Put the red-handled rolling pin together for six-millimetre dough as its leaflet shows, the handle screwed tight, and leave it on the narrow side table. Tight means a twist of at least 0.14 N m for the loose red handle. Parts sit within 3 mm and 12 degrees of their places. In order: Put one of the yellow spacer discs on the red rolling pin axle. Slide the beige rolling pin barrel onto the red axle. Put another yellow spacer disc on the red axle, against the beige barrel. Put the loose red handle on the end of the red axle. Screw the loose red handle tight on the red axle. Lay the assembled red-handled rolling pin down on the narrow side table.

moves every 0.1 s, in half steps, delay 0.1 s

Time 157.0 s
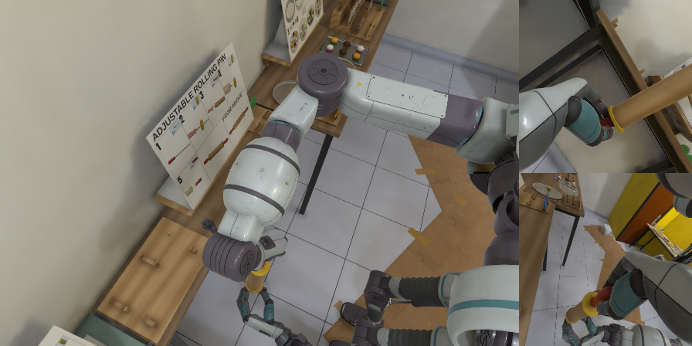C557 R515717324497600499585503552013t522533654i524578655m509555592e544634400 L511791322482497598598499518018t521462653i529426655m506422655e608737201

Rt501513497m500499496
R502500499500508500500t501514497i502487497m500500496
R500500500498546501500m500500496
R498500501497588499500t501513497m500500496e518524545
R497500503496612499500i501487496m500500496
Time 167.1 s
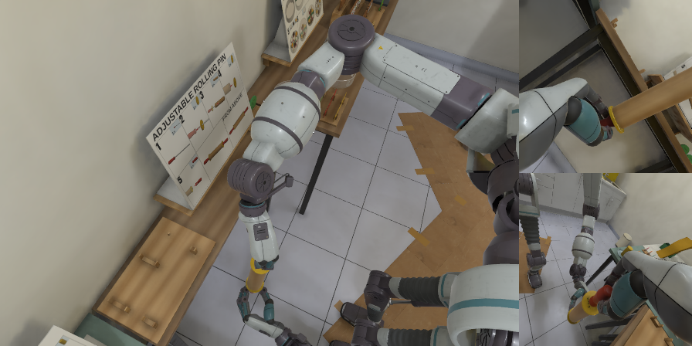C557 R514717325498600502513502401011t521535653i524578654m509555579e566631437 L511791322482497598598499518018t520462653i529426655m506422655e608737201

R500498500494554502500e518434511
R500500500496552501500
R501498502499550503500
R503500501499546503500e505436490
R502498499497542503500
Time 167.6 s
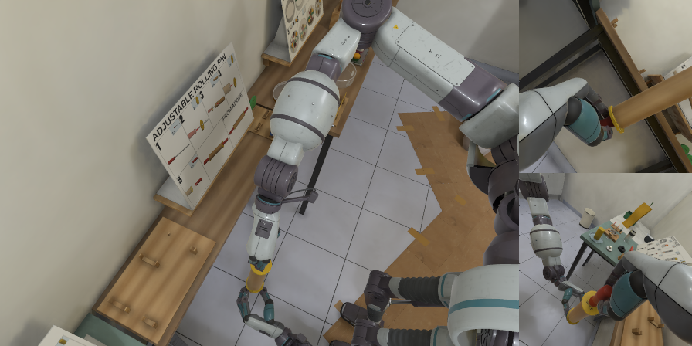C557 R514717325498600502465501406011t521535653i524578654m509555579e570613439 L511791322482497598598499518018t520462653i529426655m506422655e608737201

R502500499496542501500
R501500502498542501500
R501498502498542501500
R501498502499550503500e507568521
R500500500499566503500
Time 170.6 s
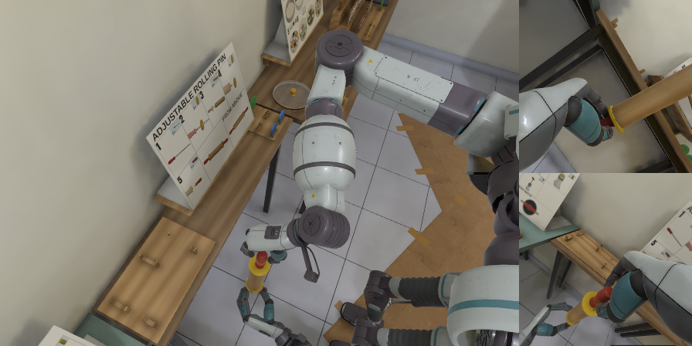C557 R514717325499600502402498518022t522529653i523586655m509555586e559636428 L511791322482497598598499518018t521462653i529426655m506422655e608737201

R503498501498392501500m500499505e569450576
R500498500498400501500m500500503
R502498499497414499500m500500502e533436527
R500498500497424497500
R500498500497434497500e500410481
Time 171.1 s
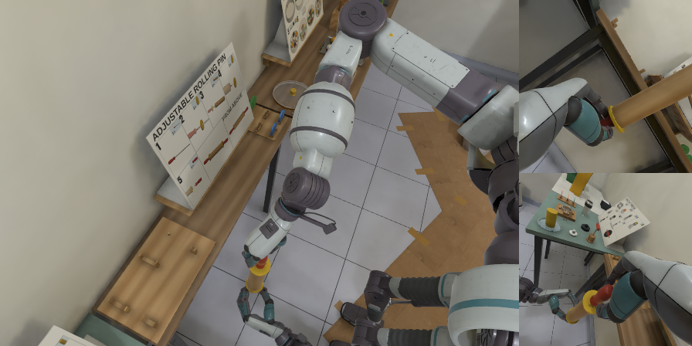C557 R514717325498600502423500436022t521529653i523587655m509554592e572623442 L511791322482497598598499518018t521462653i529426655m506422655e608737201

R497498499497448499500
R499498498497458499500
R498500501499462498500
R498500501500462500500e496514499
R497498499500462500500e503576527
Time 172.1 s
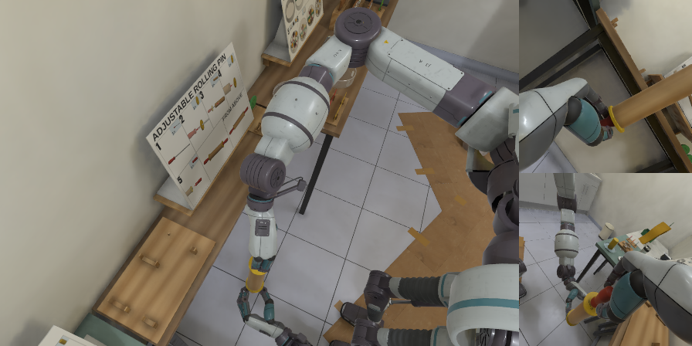C557 R514716326498600499501499400022t521529653i523587655m508554593e571629442 L512791322482497598598499518018t521462653i529426655m506422655e609737201

R501502496504408499500e447546438
R499502496504396499500
R501500496504390499500e433516409
R502500495506388500500
R501500496506388500500e438488401
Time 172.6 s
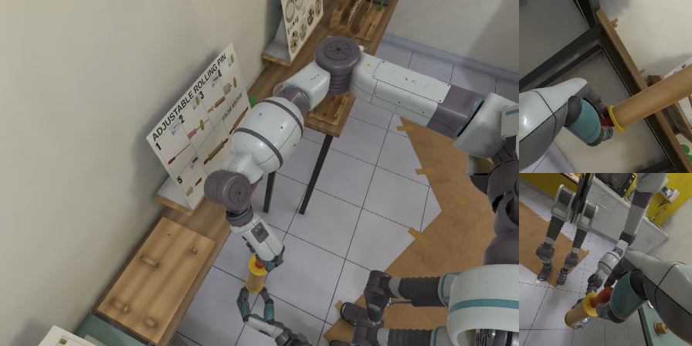C557 R514716325497600498577501437022t521529653i523587655m508554593e559641428 L511791322482497598598499518018t521462653i529426655m506422655e608737201

R503502497508388499500e441472398
R501500497509388501500e450456403
R501500497507388502500e459458413
R502500499507392502500
R502500499507424502500e481474452
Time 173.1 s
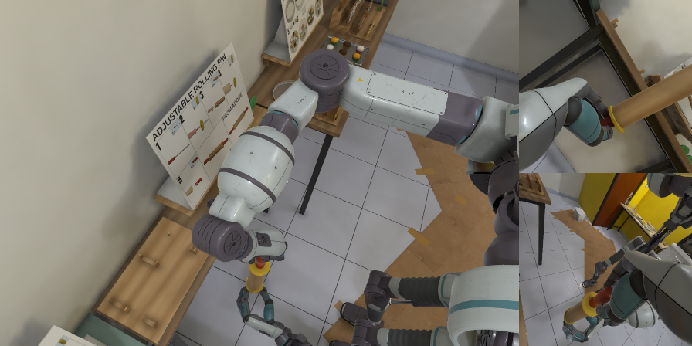C557 R515716324499600497595502530022t521529653i523587655m508554593e546635405 L511791322482497598598499518018t521462653i529426655m506422655e608737201

R502500499
hold
R499500503503500501500
hold
R500500500
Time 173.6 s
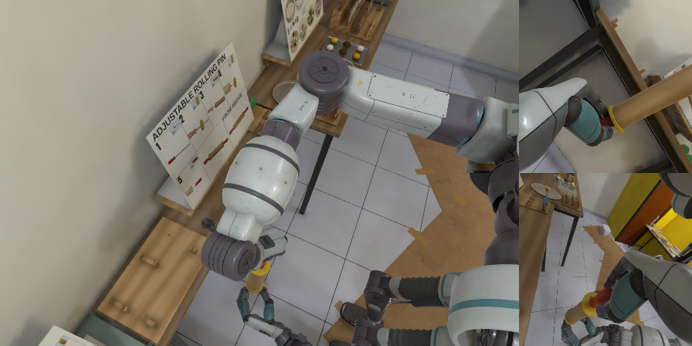C557 R515716324498600500585502552022t521529653i523587655m508554593e544632399 L511791322482497598598499518018t521462653i529426655m506422655e608737201

Rt500501500
R502502499t500504500i500496500
R502504499501500502500t500505500
R502504499i500495500
Rt500504500i500495500
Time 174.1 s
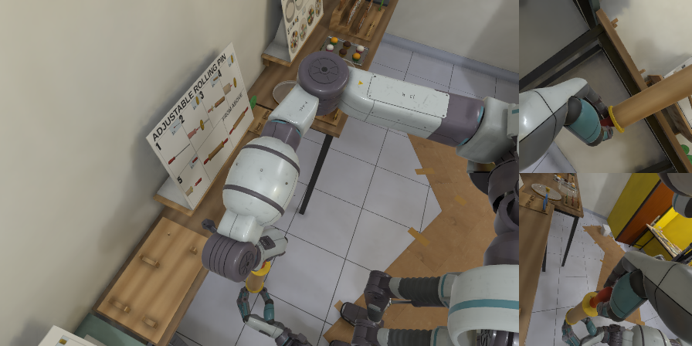C557 R515717324498600500585502552016t521532653i523584655m509554593e544632399 L511791322482497598598499518018t521462653i529426655m506422655e608737201

Rt500504500i500495500
Rt500504500i501495500
Rt500502499i500497499
Rt500506498i501493498m500500497
Rt501511497i502489497m500499496
R500500500500502500500
R500500500498536501500t501512497i502489497m500500496
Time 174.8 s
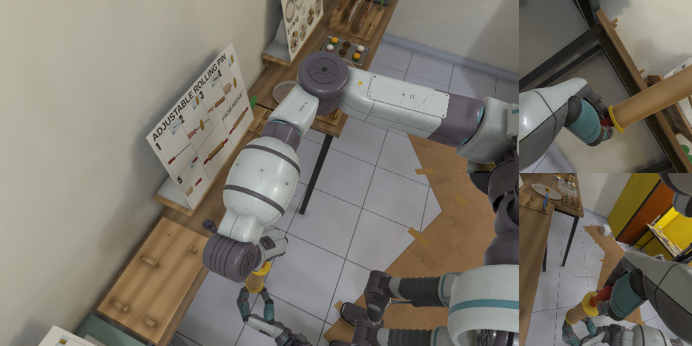C557 R515717324498600500585502552012t522535653i523580655m509554590e544632399 L511791322482497598598499518018t521462653i529426655m506422655e608737201

R498500501498580501500m500500496e517522543
R497500503497608499500m500500496e527526565
R498498505496616499500m500500496e537522582
R499500504494618500500e548520596
R499496503494618500500m500500496e558512601
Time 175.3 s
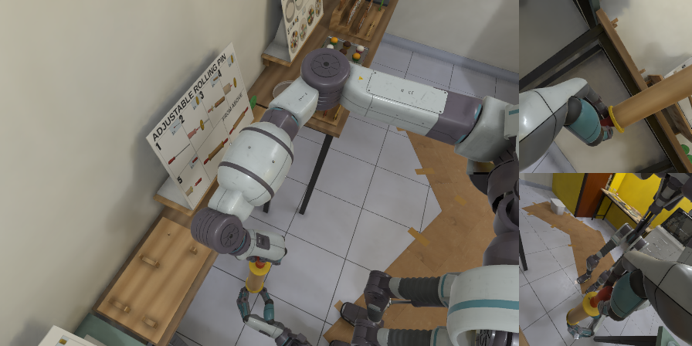C557 R515717324497600501599503488011t520535653i524579655m509554584e548636410 L511791322482497598598499518018t520462653i529426655m506422655e608737201

R499498503493616498500e564506600
R499498503494616500500t503511497i501490497m500501497
R499500504494610500500e568482591
R501498502492604503500
R501498502492590503500t503511498m500501499e552448558
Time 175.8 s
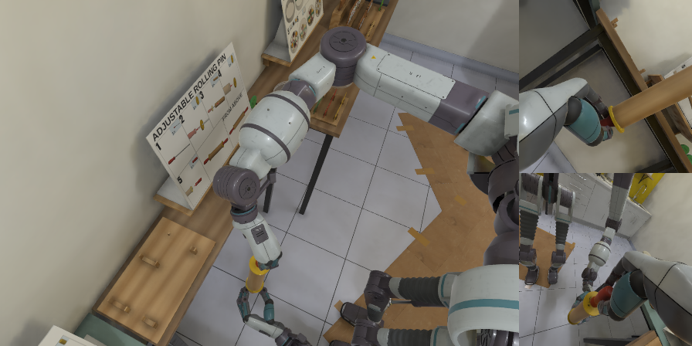C557 R514717325498600502533503406012t521535653i524579654m509555579e566633437 L511791322482497598598499518018t520462653i529426655m506422655e608737201

R502496499494572502500
R500498500496558501500e520434514
R500502500496552501500
R500500500496552501500e507408489
R503498501496548501500
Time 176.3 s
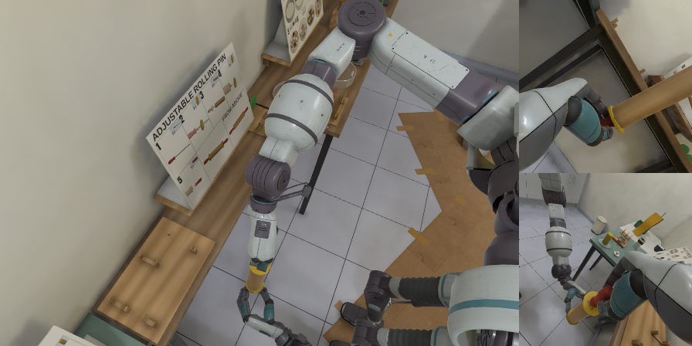C557 R514717325498600501479501402012t521535653i524579654m509556579e570619440 L512791322482497598598499518018t520462653i529426655m506422655e608737201

R503498501498542501500e501444485
R504502501498540501500
R501500502498540501500
R498496501499540503500
R500500500498546501500
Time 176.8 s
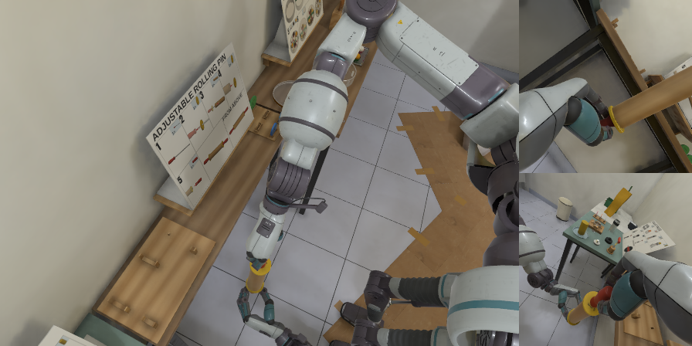C557 R514717325498600500443499417012t521535653i524579654m509556579e571609439 L511791322482497598598499518018t520462653i529426655m506422655e608737201

R500500500498562501500
R500500500498576501500e494582506
R500500500499588503500t504512498
R500500500501602502500e456566458
R500500500500612500500e438558431
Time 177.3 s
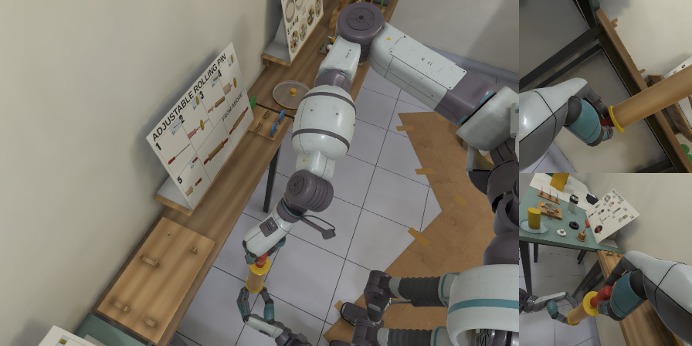C557 R514717326499600499408498462012t521535653i524579654m509556579e571628442 L511791322482497598598499518018t521462653i529426655m506422655e608737201

R499500498500616500500e427552411
R501504497500616500500
R501502497502616499500e432564395
R502500499504596499500
R503500497506552500500
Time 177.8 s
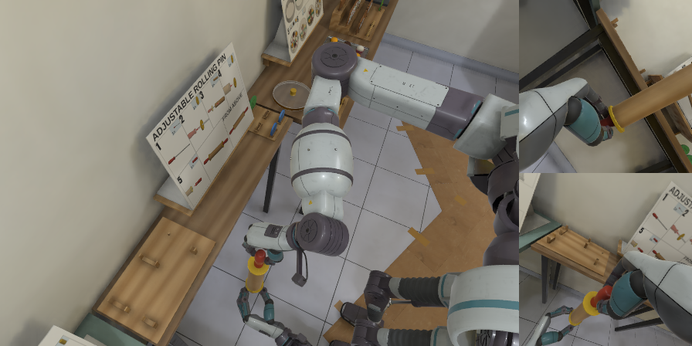C557 R514717326498600497419500558012t522536653i524580654m509556579e556645423 L511791322482497598598499518018t521462653i529425655m506422655e608737201

R504500499
R503500501504502499500
R503500501
hold
hold
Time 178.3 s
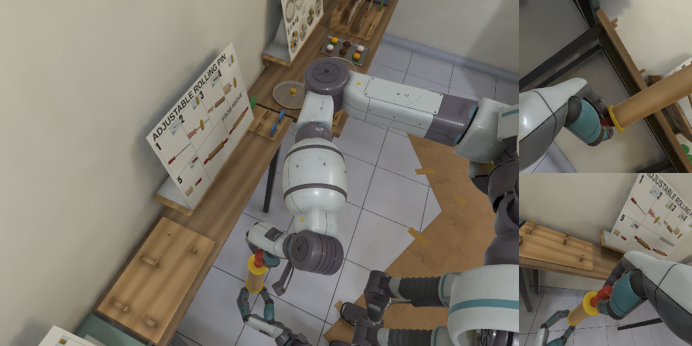C557 R514717326498600500434499576012t523536653i524580654m509556579e552649416 L512791322482497598598499518018t521462653i529426655m506422655e608737201

R500500500500498500500t501506499i500494499e497484499
Rt500501500i500499500e495470498
R500500500500496500500t500499500i500501500e495466498
R502498499500494500500e497468499
R502498499502482499500t500499500i500501500e503472509
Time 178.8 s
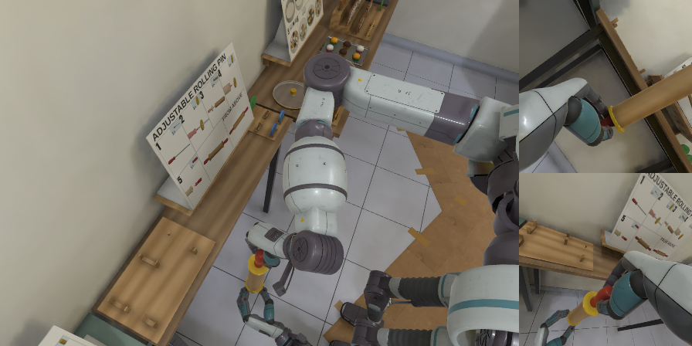C557 R514717326498600500433499574014t522535654i523581655m509556579e552644416 L511791322482497598598499518018t521462653i529426655m506422655e608737201

R500498500502466499500t500499500
R501500502500438500500t500496500i500504500
R501500502500412500500t500493500i500506500m500499506
R501496504500394500500t499495500i499504500m500500507
R503498501500388500500t499498500m500500507e573460595
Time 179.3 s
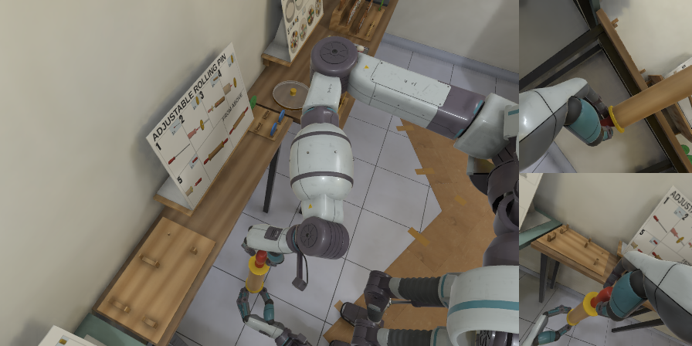C557 R514717325498600501409498541020t522530654i523585655m509555580e557637425 L511791322482497598598499518018t521462653i529426655m506422655e608737201

R501496502498390501500m500500507
R502496499498392501500t500501500m500500503e563446565
R500498500498404501500m500500503
R499496498498416501500m500500503e525426517
R502500499497426497500
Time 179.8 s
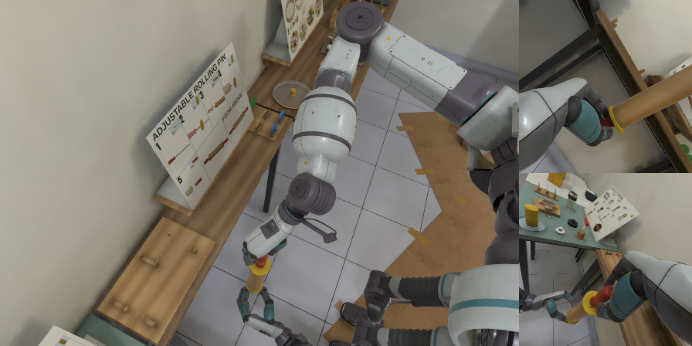C557 R514717325498600502417499444022t522528654i522587655m509555590e572620442 L511791322482497598598499518018t521462653i529426655m506422655e608737201

R497496499497438499500m500500502
R497496499497452499500e489410462
R499500498497460499500m500500501
R497498499499464498500e490468478
R497498499499466498500e501534515
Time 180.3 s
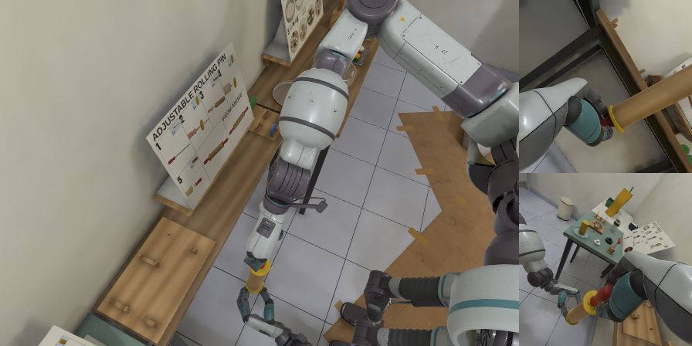C557 R514717325498600500450499413022t522529654i522587655m509554592e570603435 L511791322482497598598499518018t521462653i529426655m506422655e608737201

R500500500499464498500e507586538
R501502502500458500500
R501500502500448500500
R499494498500440500500
R499498498502434499500e481580488
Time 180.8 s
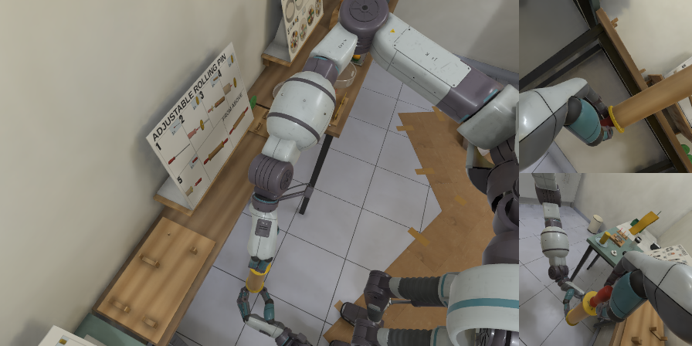C557 R514717325497600500485500401022t522529654i522587655m509554593e570620441 L511791322482497598598499518018t521462653i529426655m506422655e608737201

R499500498504420499500
R499500498504404499500e447552440
R501504496504394499500e436536420
R501500496504390501500e432516407
R502500495506388500500e431504399
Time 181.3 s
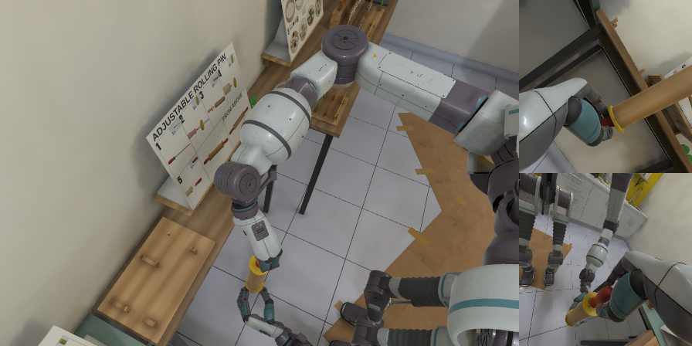C557 R514716325498600499557500418022t522529654i522587655m509554593e561637431 L511791322482497598598499518018t520462653i529426655m506422655e608737201

R501500496506388500500e437494399
R501500496507388502500e444478399
R499500498507388502500e451458403
R502500499509388501500e458456409
R502500499510392503500e470462426
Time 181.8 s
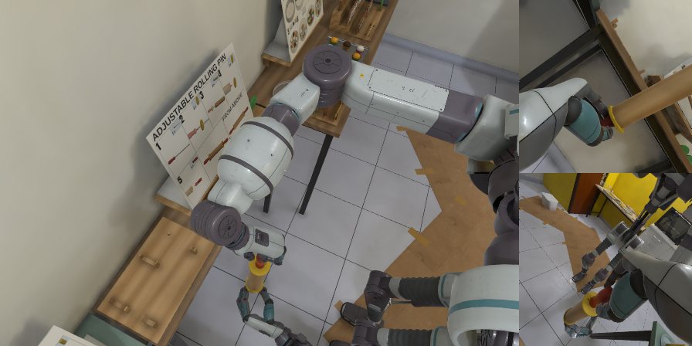C557 R514716324498600497600502503022t522529654i522587655m509554593e547634408 L511791322482497598598499518018t521462653i529426655m506422655e608737201

R502498499507428502500
R500498500505470502500
hold
R499500503
hold
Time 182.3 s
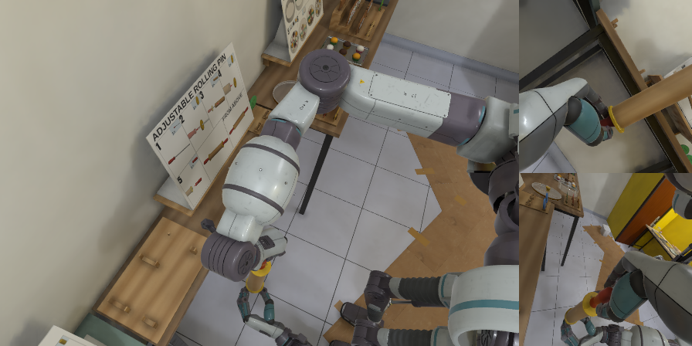C557 R515716324499600499585502552022t522529654i522587655m509554593e544630399 L512791322482497598598499518018t520462653i529426655m506422655e608737201

hold
R501502497501500502500t500503500i500498500
R501506497t500506500i501495500
Rt500506500i501495500
Rt500506500i501495500
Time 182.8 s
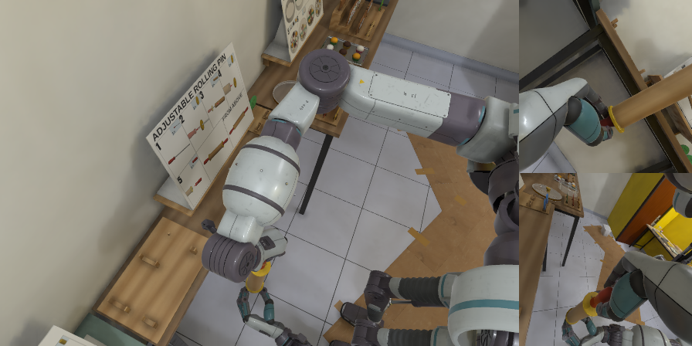C557 R515717324498600500585502552018t522531654i523585655m509554593e543630398 L511791322482497598598499518018t520462653i529426655m506422655e608737201

Rt499505500i500495500
Rt500502499i500498499
Rt500506498i500494498m500500498
Rt501510497i501490497m500499496
Rt501512497i502489497
R502500499500506500500i502489497m500500496
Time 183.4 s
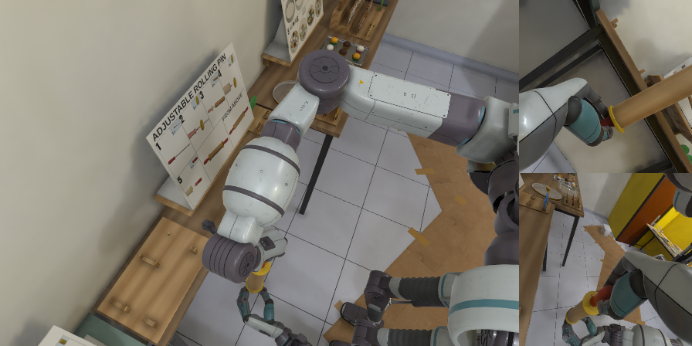C557 R515717324498600500585502552011t522536653i523581654m509554589e543630398 L511791322482497598598499518018t521462653i529426655m506422655e608737201

R500498500498546501500m500500496e508508523
R498498501496588501500m500500496
R495498504496612499500m500500496e529524572
R498498505496616499500
R499498504496618499500t502511497m500500496e547514594
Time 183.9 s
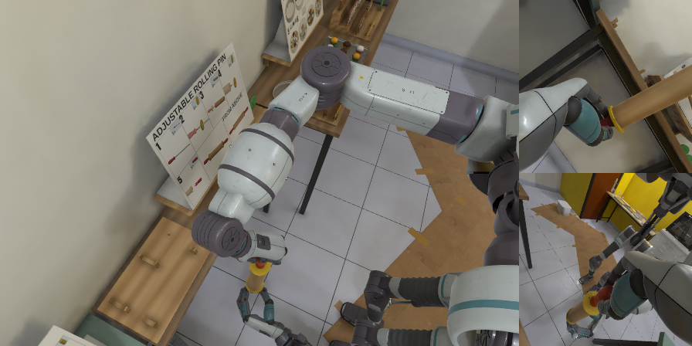C557 R514717324497600501600503494011t521536653i524581654m509554584e547633406 L511791322482497598598499518018t521462653i529426655m506422655e608737201

R501498502494618500500e559506602
R499496503492618501500t503511497m500501497e566496604
R499496503492616501500e571488600
R499498504492610501500e566474585
R499496503492602501500e557452567
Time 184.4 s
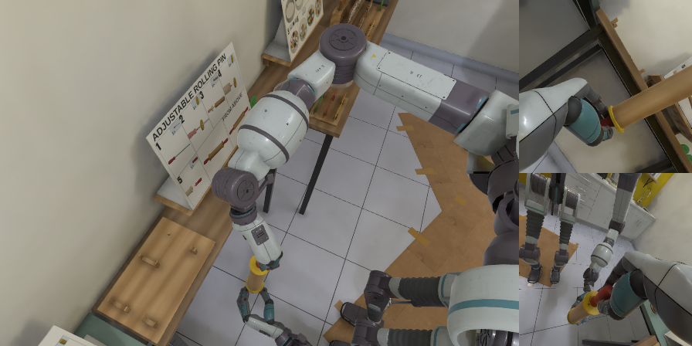C557 R514717325497600502545503411011t521536653i524581654m509555580e560633430 L511791322482497598598499518018t521462653i529426655m506422655e608737201

R500498500492586501500
R502496499494566502500
R500498500496552501500e517426507
R500498500496548501500
R500498500499548503500
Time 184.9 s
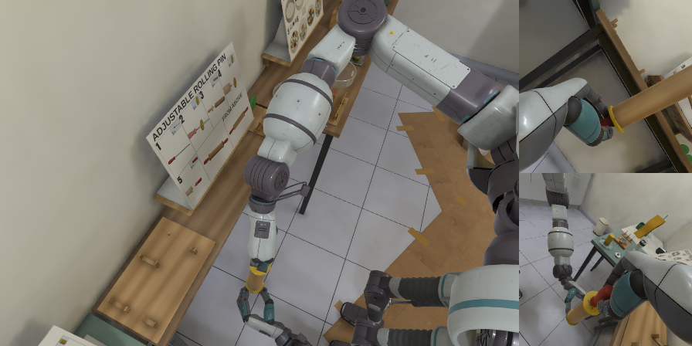C557 R514717325498600501483500402011t521536653i524581654m509555579e569618439 L511791322482497598598499518018t521462653i529426655m506422655e608737201

R502500499499544503500e496392459
R502498499498536501500e498428469
R504500501497532499500e502484495
R501498502498532501500
R501502504498532501500
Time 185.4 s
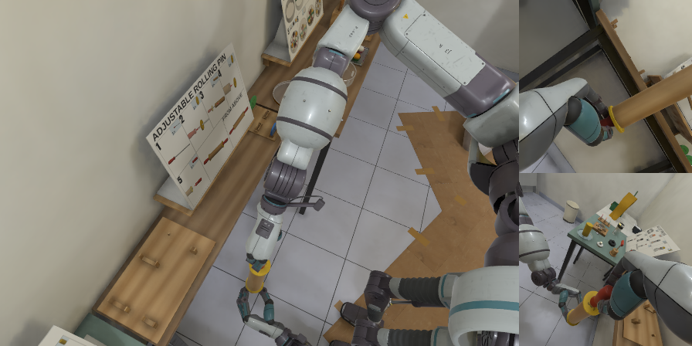C557 R514717325498600500447499415011t521536653i524581654m509555579e569601434 L512791322482497598598499518018t521462653i529426655m506422655e608737201

R499498503499534503500
R500496500499534503500
R500498500500544500500
R500500500500566500500e500584519
R500500500498584501500
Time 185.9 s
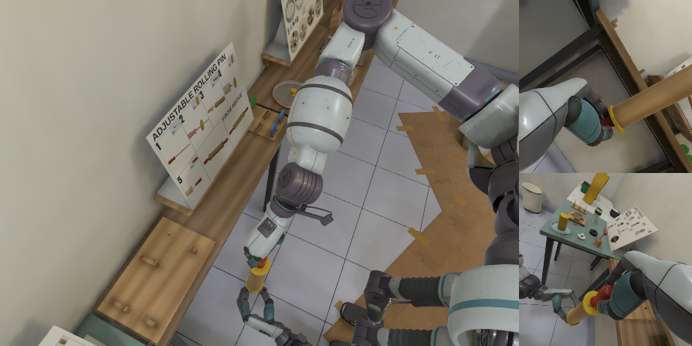C557 R514717325498600500419499442011t521536653i524581654m509555579e572620442 L511791322482497598598499518018t521462653i529426655m506422655e608737201

R500498500496598501500e468576475
R501498497498606501500
R501500497500612500500e430554421
R501500496500612500500e427550405
R501500497503598501500
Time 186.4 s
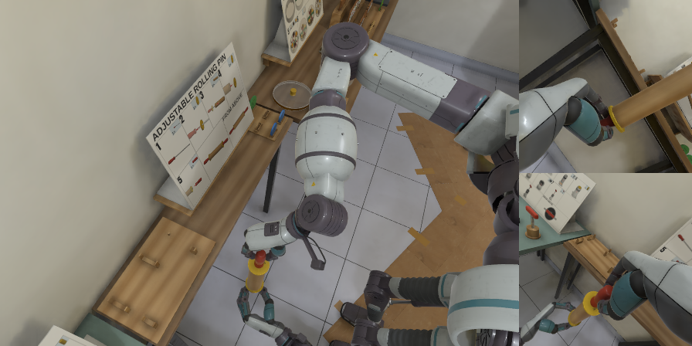C557 R513717326498600498405499531011t521536653i524581654m509555579e560637429 L511791322482497598598499518018t521462653i529426655m506422655e608737201

R503498497503576501500e453538425
R504500499504554499500
R502500499503540497500e474502454
R502500499503530497500e477482465
R502498499502520499500e483474474
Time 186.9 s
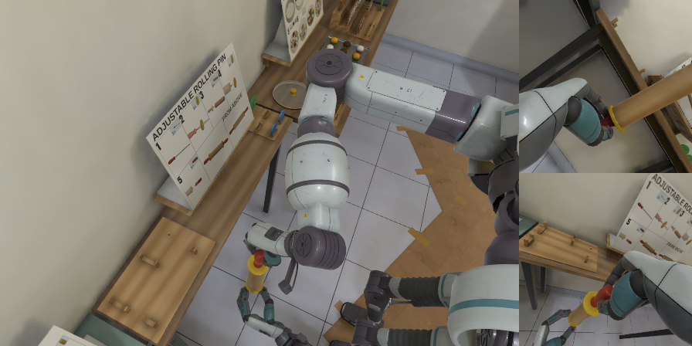C557 R513717326497600499429499570011t521536653i524581654m509555579e553643418 L511791322482497598598499518018t521462653i529425655m506422655e608737201

R504500499502510499500
R502498499t504511498i501490498m500501499
hold
hold
hold
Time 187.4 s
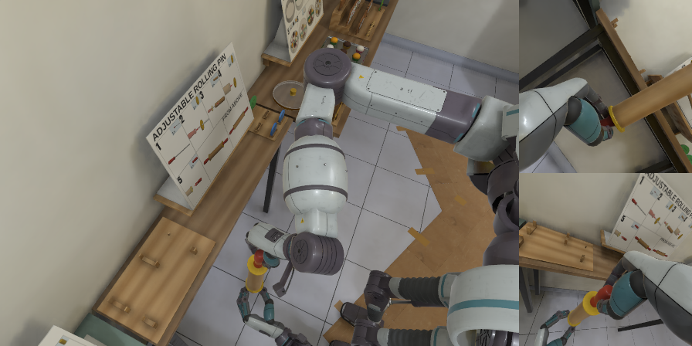C557 R514717325497600500434498575012t523537653i523581655m509556579e551640415 L511791322482497598598499518018t521462653i529425655m506422655e608737201

Rt501509498i501491498
Rt500504499i500496499
Rt500499500i500501500
hold
Rt500499500
Ri500501500
Rt501498500i500502500
Rt500493500i499506500m500499503
Rt499494500i499504500m500498508
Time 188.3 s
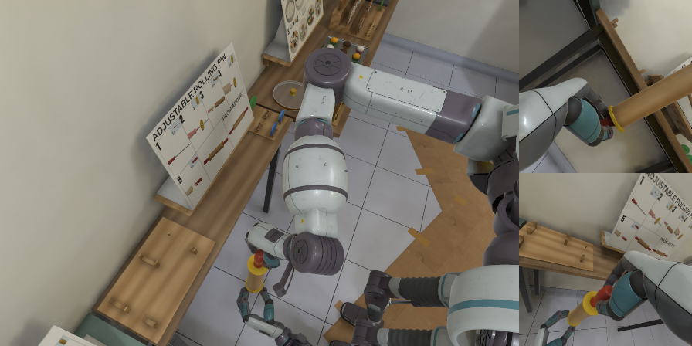C557 R514717325497600500434498575017t523533653i523584655m509556579e551640415 L511791322482497598598499518018t521462653i529426655m506422655e608737201

Rm500498509
Rm500499509
R506498506t499500500m500500503
R515498514m500500503
R534494531m500500503e517482530
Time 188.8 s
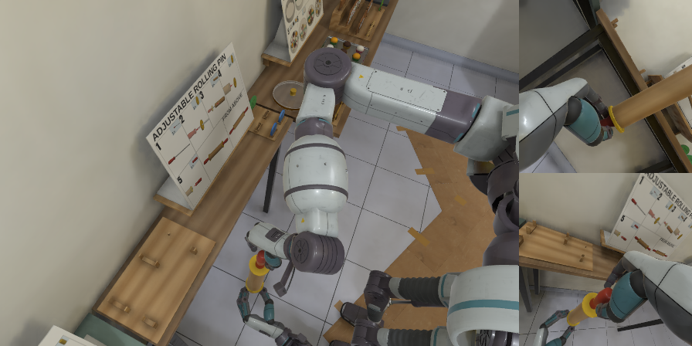C557 R514717326497600500434498575022t522528653i522588655m509554589e551640415 L511791322482497598598499518018t521462653i529426655m506422655e608737201

R552492547e522450539
R554488547m500501502e522442539
R542492536e517452526
R524496519e510470509
Re503484503
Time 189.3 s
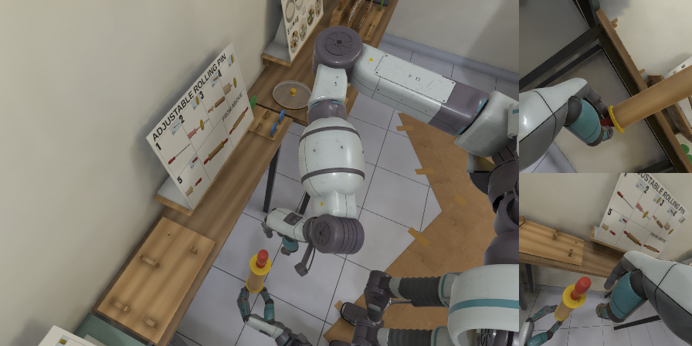C557 R525715336496600500434498575023t521528653i522588655m509554593e556631423 L512791322482497598598499518018t520462653i529426655m506422655e608737201

hold
R500500500
hold
hold
hold
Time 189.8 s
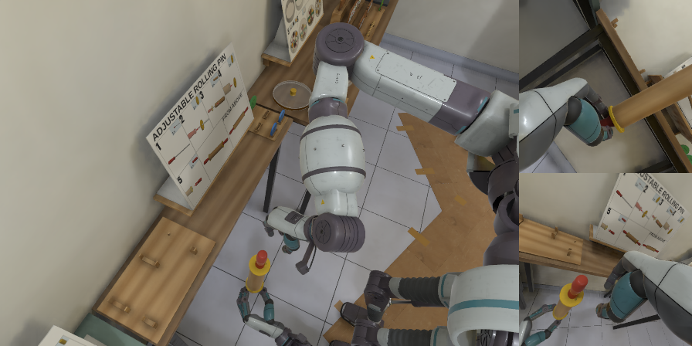C557 R526715336497600500434498575023t521528653i522588655m509554593e556629424 L511791322482497598598499518018t521462653i529426655m506422655e608737201

Rt500497501i500504501m499500503
Rt500486502i500516502m499500517
Rt500475502i501529501m497520546
Rt500465498i506533498m497559555
Rt500472496i506523497m497571539
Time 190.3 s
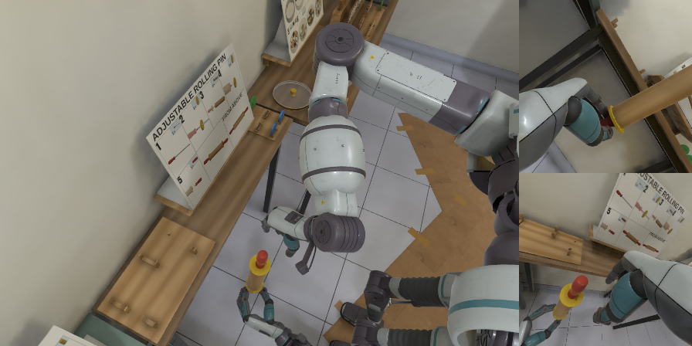C557 R526715336497600500434498575059t521509656i523612657m507563629e556629424 L511791322482497598598499518018t521462653i529426655m506422655e608737201

Ri506512497m500552513
Rm501524500
hold
hold
hold
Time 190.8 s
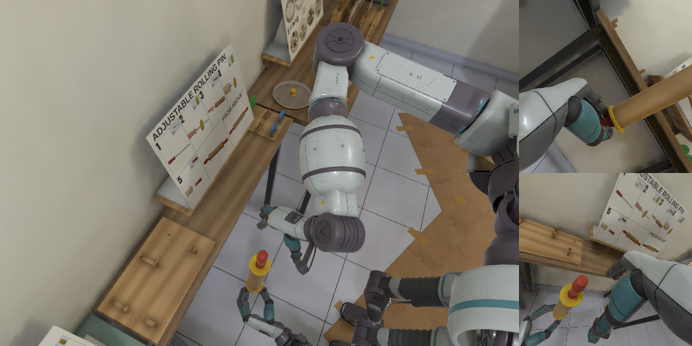C557 R526715336497600500434498575119t521487652i530625655m506630654e556629424 L511791322482497598598499518018t521462653i529426655m506422655e608737201

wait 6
R501502502496496501500t500508501i500500499m500496500
R502506506495492504500t500511501i500497499m500492500
R502512512489484506500t500513501i500494499m500490500
R501518516484476510500t500511500i500494498m500490500
R502520518482470510500t500511500i500493499m500490500e557508571
R502522518481468511500t500511500i500492500m500489500e564508575
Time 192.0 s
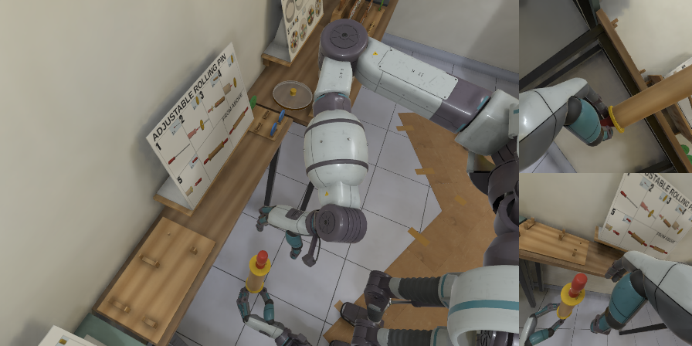C557 R526717338494600493426500567097t522501653i530617655m506619654e562630431 L511791322482497598598499518018t521462653i529426655m506422655e608737201

R500522519478470510500t500507500i500490500m500489500e574516578
R502524518478470510500t500505500i500494500m500489500e579520581
R500522519476470510500t500504500i500494500m500495500
R501524521475470509500t500500501i500498500m500501500
R499524522475472507500t500507500i500494500m500499500
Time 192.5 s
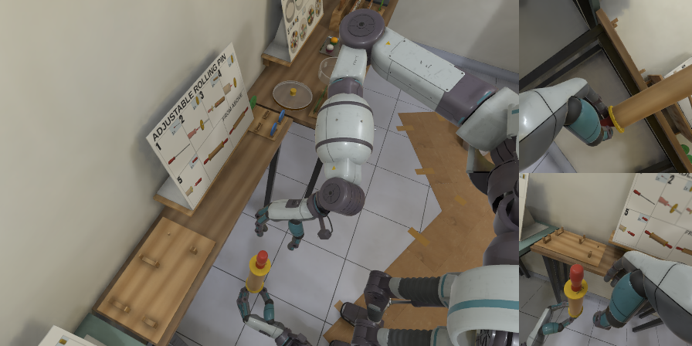C557 R526724341490595471409504542071t521513653i529605654m506603654e583635453 L511791322482497598598499518018t521462653i529426655m506422655e608737201

R499526522473472507500t499500500i500498500e591524560
R499528522470472506500t500502499i500497500m500499500
R498528524470474506500t500499499i500499500m500499500
R500532525470478504500t500499500
R498532526467480503500t500499500
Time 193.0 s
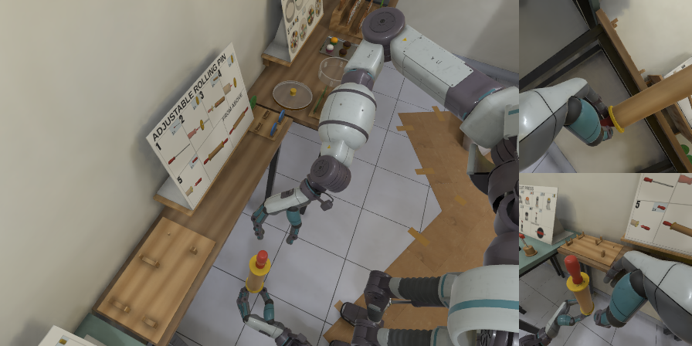C557 R526730345495587451402506520066t521515653i529601654m506603654e600640464 L511791322482497598598499518018t521462653i529426655m506422655e608737201

R496534525465482504500
R495538523465484502500
R496542514463490502500
R493542505461494503500
R495544498463500502500
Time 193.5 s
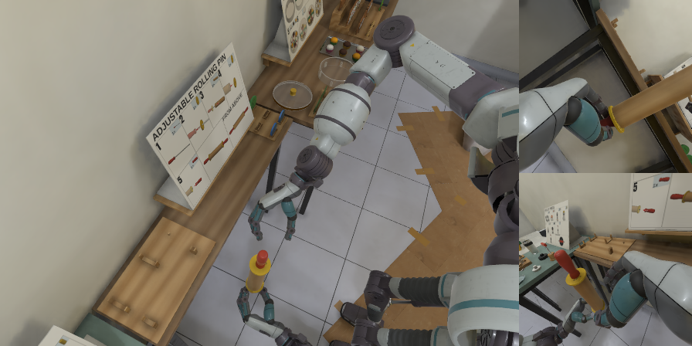C557 R525739349503567426400507502067t521514653i529601654m506602654e615655469 L511791322482497598598499518018t521462653i529426655m506422655e608737201

R494540494465504504500
R494538489470510504500
R496534489472512504500
R497532491474514505500
R497530492477514506500
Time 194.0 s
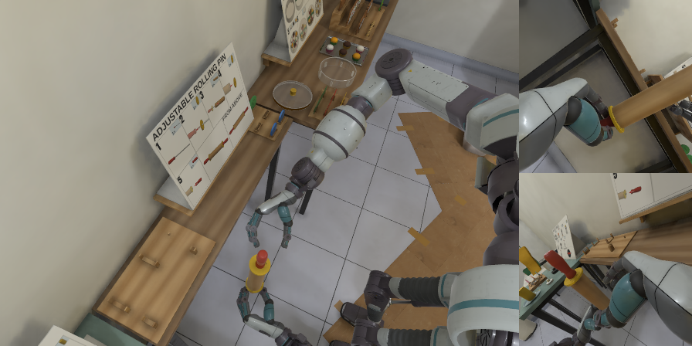C557 R524747346499546411400505504067t521514653i529601654m506602654e625676466 L511791322482497598598499518018t521462653i529426655m506422655e608737201

R499530492477516506500
R497528492477518506500
R499530490477518506500
R499528490477520508500
R499530490477522508500
